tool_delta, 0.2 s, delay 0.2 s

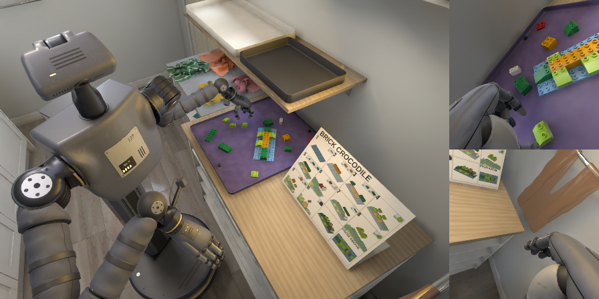R -117 748 297, 0 100 0, 92 0 -40, 96, tips 15 -12 123, 21 106 124, 4 106 125, -13 107 122, -28 104 102. L 38 906 1046, 0 100 0, -100 0 -5, 27, tips 15 -18 124, 15 -76 125, 6 -43 74, -10 -40 66, -22 -39 60. Base. Camera 976, -5 74 67, 100 7 0

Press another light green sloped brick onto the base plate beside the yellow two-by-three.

R500500500 L501500525499499499499t500500500i500500500m500500500r500500500l500500500 B500500500
